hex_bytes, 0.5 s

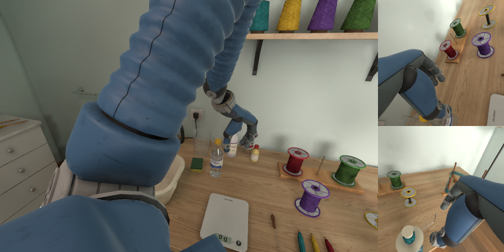R 703 387 130, -16 93 33, 89 0 45, 53, tips 27 19 198, 27 125 199, 11 70 119, -18 65 106. L 210 429 655, -6 99 9, -89 -1 -45, 76, tips 27 -23 198, 42 -124 200, 11 -125 200, -18 -65 106. Head 63 27. Camera 669, 0 45 89, 100 1 0

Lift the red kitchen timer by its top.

D566269CA818C427F1AF38007DA80180087180D8018008278008008266074C283C7FB67F8038D57FD8058077F88017F97FF80C7F9800801807800800
